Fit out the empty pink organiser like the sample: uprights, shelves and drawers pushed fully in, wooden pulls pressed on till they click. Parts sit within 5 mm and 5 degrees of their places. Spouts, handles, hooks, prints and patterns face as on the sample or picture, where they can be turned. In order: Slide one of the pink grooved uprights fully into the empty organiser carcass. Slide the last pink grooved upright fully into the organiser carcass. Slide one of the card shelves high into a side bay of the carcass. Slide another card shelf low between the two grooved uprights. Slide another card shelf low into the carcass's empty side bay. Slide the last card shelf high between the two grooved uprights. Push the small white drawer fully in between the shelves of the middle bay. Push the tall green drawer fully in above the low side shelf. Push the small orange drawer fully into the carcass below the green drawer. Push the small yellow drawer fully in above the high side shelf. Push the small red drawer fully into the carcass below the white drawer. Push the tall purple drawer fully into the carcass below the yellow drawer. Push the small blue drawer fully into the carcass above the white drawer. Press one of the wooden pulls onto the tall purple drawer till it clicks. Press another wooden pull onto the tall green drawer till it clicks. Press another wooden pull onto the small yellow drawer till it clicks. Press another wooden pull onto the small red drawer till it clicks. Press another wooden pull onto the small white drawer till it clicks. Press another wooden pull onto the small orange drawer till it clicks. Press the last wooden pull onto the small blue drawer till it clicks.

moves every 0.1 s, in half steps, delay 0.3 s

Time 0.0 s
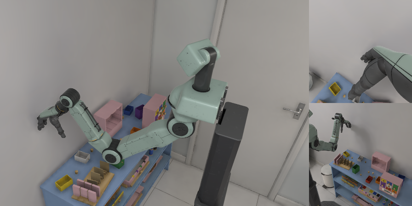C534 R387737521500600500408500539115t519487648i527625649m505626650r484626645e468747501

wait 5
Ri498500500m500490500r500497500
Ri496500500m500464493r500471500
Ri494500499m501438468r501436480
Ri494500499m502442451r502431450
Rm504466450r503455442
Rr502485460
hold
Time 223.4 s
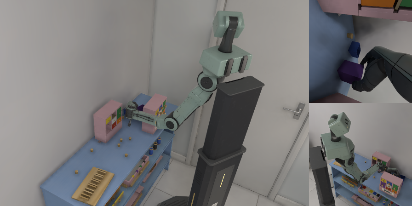C534 R492824692562550561430500571044t520513648i520599650m508552589r487548579e549766593

R500500498
hold
hold
hold
Rt500504500i500497500
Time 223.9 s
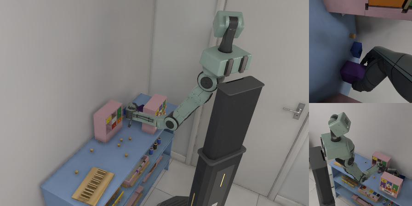C534 R492825692561550561430500571044t520513648i520599650m508552589r487548579e549766593

Rt500508500i500493500
Rt500511500i500490500
Rt499500500i500498500
Rt500506499i501493499m500500499r500500499
Rt501515498i502485498m500500496r500500497
Rt502525495i503476495r500500496
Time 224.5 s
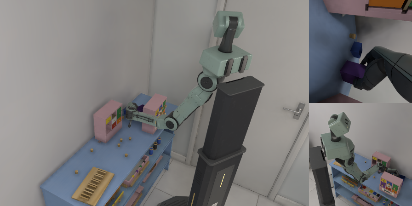C534 R492825692561550561430500571032t520521649i520592650m508552589r487548579e549766593

Rt502525495i503477495m500500496
Rt502526494i503475494m500500496r500500497
Rt502525495m500500496r500500497
Rm500500496r500500497
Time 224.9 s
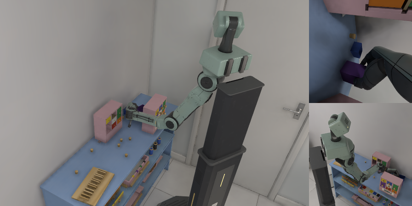C534 R492825692561550561430500571027t519524648i520589650m508553585r487548576e549766593

Rt502524495m500500496r500501497
Rt502523495i503477495r500501497
R500496500t501520496i502480496m500500497r500501497
R500490500t502519496i502481496m500501497r500501497
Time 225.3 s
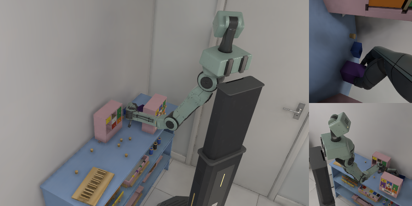C534 R492825692561550561430500571027t519524648i520588650m508553580r487549572e549766593

R499478494502500502500t501518496
R499466480503498508500t501518497i502482497r500501498
R498460457506496517500t501517497r500502499
R500462431508494525500
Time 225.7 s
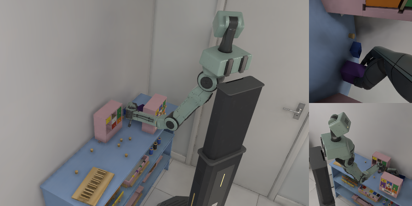C534 R492822692561551561430499571028t519524648i520589650m508554576r487550568e551767592

R497468413508490529500i502483497
R490474402508488527500t501516497i502484497
R480478398507488521500t501515497
R472484397504488513500i502485497
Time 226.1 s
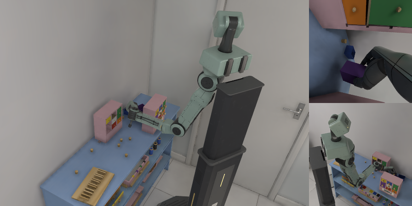C534 R491815678548558566427483567028t519524648i519589650m508554576r486552567e563773582

R468490398501488506500
R466494398500488500500
R469498396501490492500
R475504393500492488500t501517497i503483497
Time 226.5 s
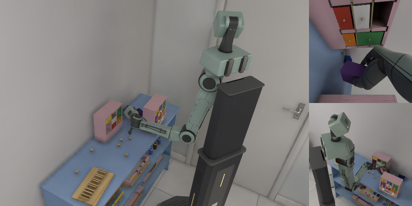C534 R485811656534560572424472559028t519524648i519589650m508554576r486552567e573775574

R483508392498492484500
R491510392497492481500
R500514391497494479500
R506516392499494480500t501518496i502482496
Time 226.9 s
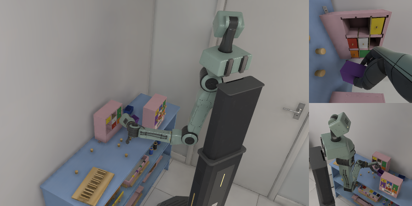C534 R479811633533557575418479552028t519524648i520589650m508554576r486552567e573775571

R505518394499494480500
R506524400497496479500
R506524418496498483500t501519496i502481496
R504524446497498490500t501520496i502480496
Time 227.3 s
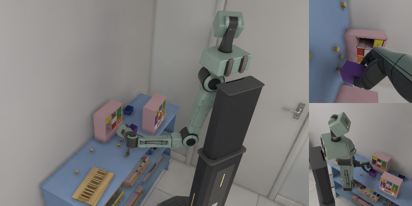C534 R480814609537553577413491548028t519524648i520588650m508554576r486552567e571775567

R502516472499500494500t501521496
R501508490
hold
Rt501519496i502481496
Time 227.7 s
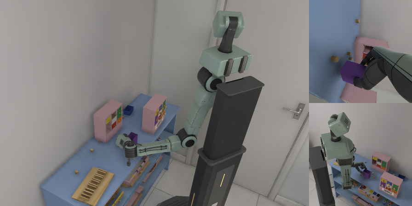C534 R481818596540550577411499546028t519524648i520588650m508554576r486552567e568774564

hold
hold
R500502500t501518497i502482497
R500506498
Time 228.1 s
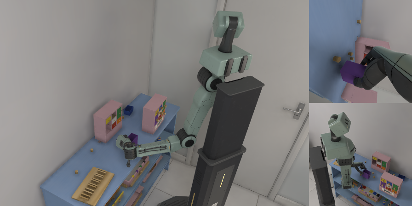C534 R481819596540550577412500547028t519524648i520588650m508554576r486552567e567774564

R500510498
R500512500t501517497i503483497
R502510500t501515497i503485497
R502510498t501514498i502486498
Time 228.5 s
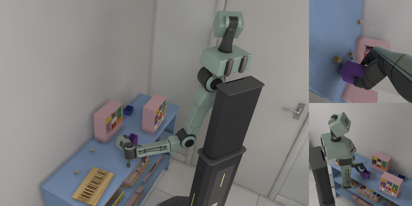C534 R481820596540550577412500547028t519524648i519589650m508554576r486552567e567774564

R500510498
R500508500t501515498i502485497
R500508500i502485497
R500508500
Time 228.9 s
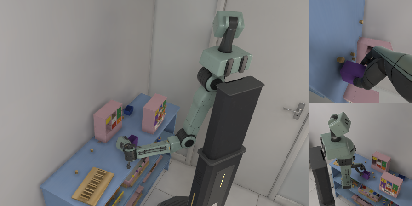C534 R481823596540550577412500547029t519524649i520589650m508554576r486552567e567774564

R500508500
R500506500
R500504500
hold
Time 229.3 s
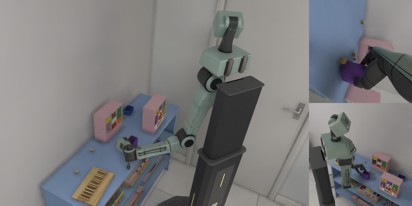C534 R481824596540550577412500547029t519523649i520588650m508554576r486552567e566774564

hold
Rt501512498i501489498
Rt500505499i500495499
Rt500499500i501500500
Ri501500500
Ri500501500
Rt501500500i500501500
Rt500498500i500502500
Rt500494500i500506500m500499503r500499502
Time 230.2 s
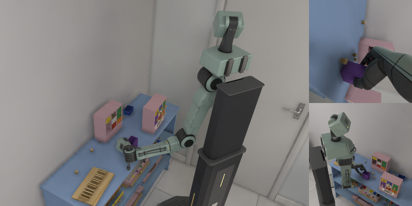C534 R481825596540550577412500547032t518521649i520591650m508554576r486552567e566774564

Rt501491500i500509500m500499507r500497507
Rm500498509r500497508
Rt501496500m500499508r500498508
Rm500500506r500499505
Rm500501504r500500504
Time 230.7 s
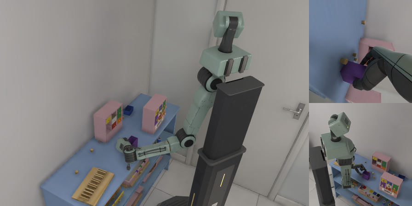C534 R481825596540550577412500547042t519514649i520598650m508552581r487550572e566774564

Rr500500502
hold
Rm500500501
hold
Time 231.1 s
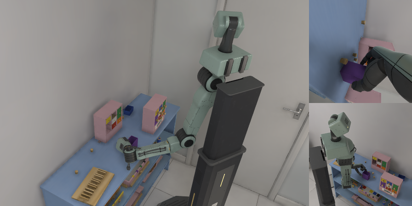C534 R481825596540550577412500547045t520512649i520600650m508552589r487548579e566774564

R500494500
R500488500
R500474500
R502460502
R503460507489500505500
R504466513476500511500
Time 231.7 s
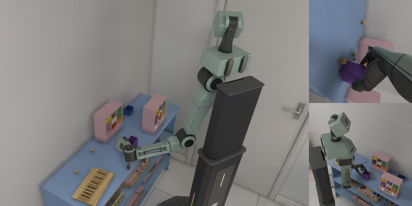C534 R481823596540550577412500547045t520512649i520600650m508552590r487548579e567774564

R506474517469500516500
R505480519467500515500
R506484517467500515500
R506486517467500515500
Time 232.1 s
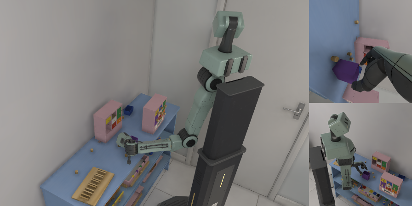C534 R482815597536564568411501546045t520512649i520600650m508552590r487548579e573775567

R506488517467500515500
R508488517469500516500
R508490517469500518500
R508490517467500517500
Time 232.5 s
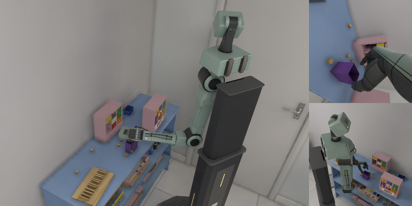C534 R483813600528581551411502546045t520512649i520600650m508552590r487548579e580776569

R508490517467502515500
R508490517469502516500
R508492515469500516500
R508492515467500517500
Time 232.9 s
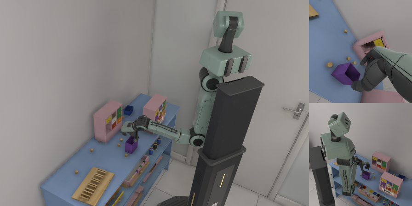C534 R484811603517594529411502546045t520512649i520600650m508552590r487548579e586776570

R510492518467502517500
R512494518469502516500
R508492515469500518500
R508494515467500517500
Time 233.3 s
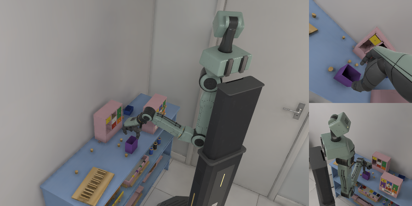C534 R485809605505600505411502546045t520512649i520600650m508552590r487548579e590776568

R510496516467500517500
R512498516469502518500
R510500514469502516500
R510502512472500514500
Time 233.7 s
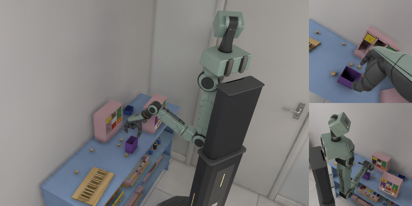C534 R486808608491598480411501546045t520512649i520600650m508552590r487548579e591776567

R508504511478500513500
R505506509487500508500
R501506504493500503500
R500502500
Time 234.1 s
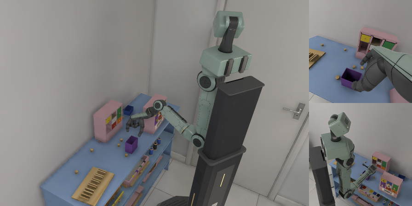C534 R488808610480589460411500546045t520512649i520600650m508552590r487548579e591776566

hold
R500500500500500500500
hold
hold
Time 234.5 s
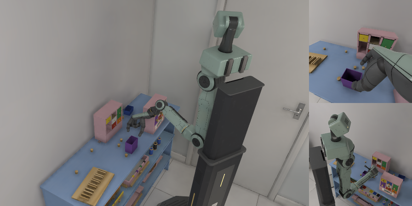C534 R488808610477587456411500546045t520512649i520600650m508552590r487548579e590776566

R500508498
R500520498
R502534498500498500500
R502542498
R500544498
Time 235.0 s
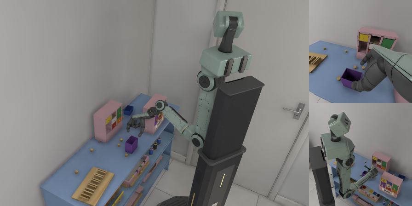C534 R488810610477587456411500546045t520512649i520600650m508552590r487548579e591776566

R500544498
R502540500
R500532500
R500522500
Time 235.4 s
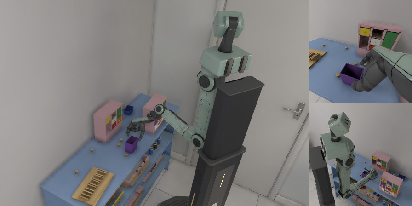C534 R489821610478586455411500545045t520512649i520600650m508552590r487548579e591776565

R500512500
R500504500
hold
hold
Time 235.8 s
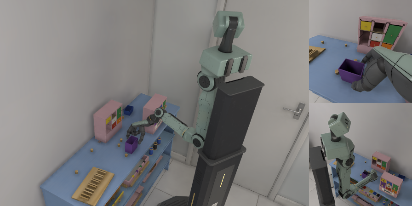C534 R489825610478586455411500545045t520512649i520600650m508552590r487548579e591776565

Rt500504500i500497500
Rt500507500i500493500
Rt500510500i500490500
Rt500511500i500489500
Rt500505499i500495499m500500499
Rt500513498i501487498m500500497r500500497
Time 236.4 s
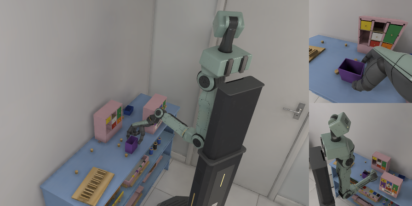C534 R489825610478587455411500545038t520516649i520595650m508552590r487548579e591776565

Rt502522495i503478495m500500496r500500496
Rt502524495i503476495m500500496
Rt502526494i503475494m500500496r500500497
Rm500500496r500500497
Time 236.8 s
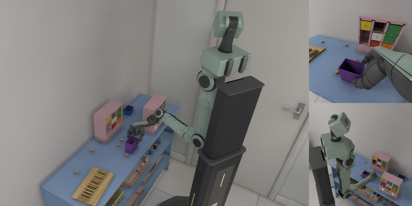C534 R489825610478587455411500545029t519523648i520589650m508552588r487549578e591776565

Rm500500496r500500497
Rt502524495m500500496r500501497
Rt502523495i503477495m500500496r500501497
R500498500t502522496i503479496m500500496r500501497
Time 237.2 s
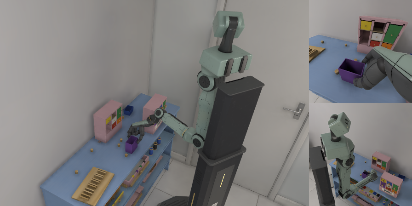C534 R489825610478587455411500545027t519524648i519588649m508552583r487549574e591776565

R500492500t502521496m500501497r500501497
R498480502500504500500t502520496i503480496
R492466501500510498500t502518496i503481496m500501499r500501498
R484464502499518496500t501517497i502483497r500502499
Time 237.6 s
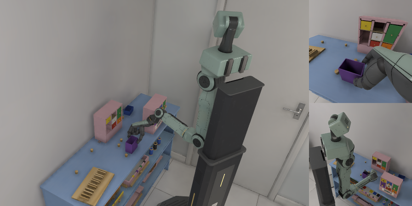C534 R489825610478587455411500545027t519524648i519588650m508553577r487550570e591776565

R475470504499528496500t501516497i502484497
R471476506499532496500t501515497
R473480504499534496500
R475484504499536496500i502485497
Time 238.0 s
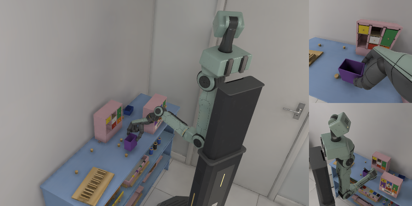C534 R486818610475587458416502554028t519524648i519588650m508554576r487552567e592775565

R477486503500536498500i502484497
R479486503500536498500
R482488501500534498500t501517497i503483497
R482490499500534500500
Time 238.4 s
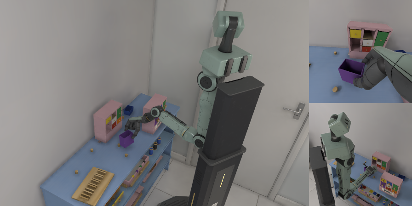C534 R480815612467588464434505575029t519523648i519588650m508554576r487552567e593775565

R484492500500536500500
R486492500500536500500
R486492498502536500500i502482496
R486494496502536500500t501518497
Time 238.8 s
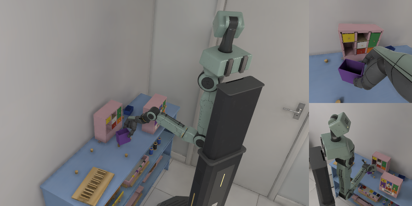C534 R475812613460588475456506590028t519523648i520588650m508554576r487552567e593776567

R486494498502534500500
R486494498502534500500
R486496496502536500500
R486496496502536500500
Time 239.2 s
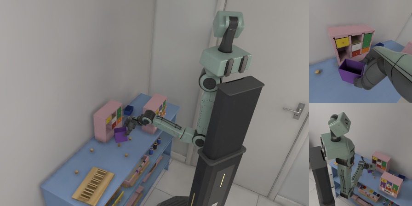C534 R472810613454588490485504599029t519523648i520588650m508554576r487552567e589776569

R487494494502534500500
R485494494502534502500
R482496495502534502500
R482496497502534500500
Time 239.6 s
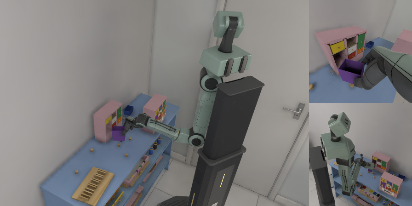C534 R469809613452588503509502600029t519523648i520588650m508554576r487552567e580776570

R482496497502532500500
R482496497502526500500
R484496500502518500500
R490498503500510500500
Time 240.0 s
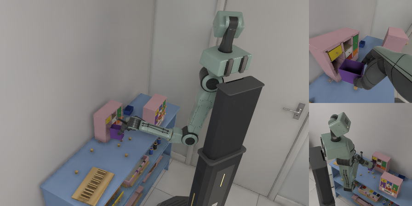C534 R466808613453587517535501594029t519523648i520588650m508554576r487552567e568774570

R496498501
hold
R500500500500500500500
R500500500
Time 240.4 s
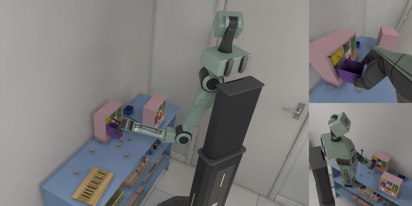C534 R463808613455586523546500589029t519523648i520588650m508554576r487552567e562773570

hold
hold
R498500502
R495500503502502502500t503518497
R491500505501502504500
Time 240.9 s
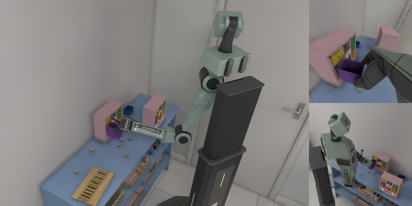C534 R462808613456587523546500589029t519523648i520588650m508554576r487552567e562773570

R491500505501500504500
R491500505502502502500
R491500505
R489500505
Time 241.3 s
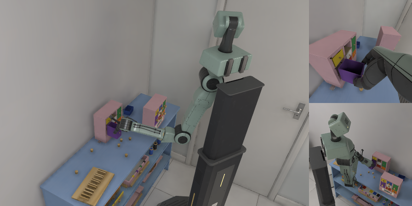C534 R461808614454585524547500588029t520523649i520588650m508554576r487552567e561773570

R491500505
R491498505
R489498505
R489500505
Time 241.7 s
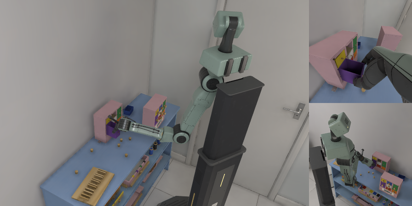C534 R459808615454585525548500588029t520523649i520588650m508554576r487552567e559772570

R491500505
R491500505
R489498505
R489498506t500519497
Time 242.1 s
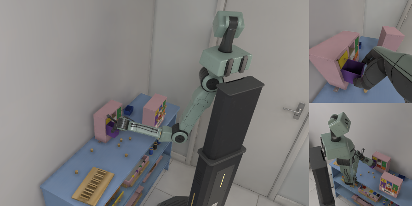C534 R456808616454585525548500588029t520523649i520588650m508554576r487552567e557771571

R491500507
R491500505
R489500505t501518497i502483497
R489500505
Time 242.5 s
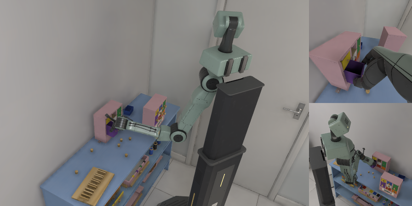C534 R454808617454585525548500588029t519523649i520588650m508554576r487552567e554771571

R491500505t502516497i502484497
R491498505i502485497
R491498507t502515497
R489500506
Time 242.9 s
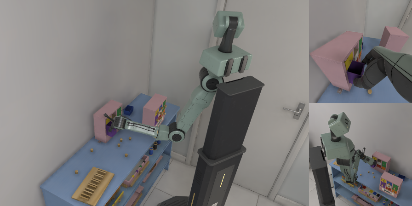C534 R452808618454585525548500588029t519523649i520588650m508554576r487552567e552770571

R489500505
R491498505
R491498505t501517497i502483497
R492500503
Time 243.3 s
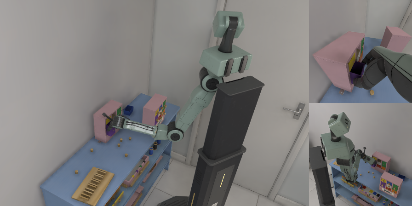C534 R449808620454585525548500588029t520523649i520588650m508554576r487552567e550769572

R496500501
hold
hold
Rt501510499i502490499
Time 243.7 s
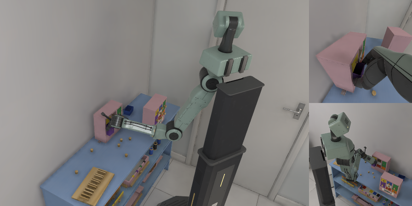C534 R448807620454585525548500588029t520523649i519588650m508554576r487552567e548768572

Rt500502500i500498500
R500500500t500499500i500501500
hold
Rt500499500
Ri500501500
Rt500496500i500504500
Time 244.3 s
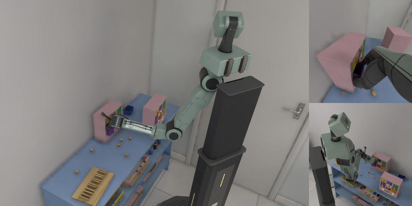C534 R448808620454585525548500588032t519521649i519590650m508554576r487552567e548768572

Rt500494500i500507500m500499505r500498505
Rt500495500i500505500m500500507r500499506
Rt500498500m500500507r500499506
Rm500500507r500499506
Rm500499506r500498505
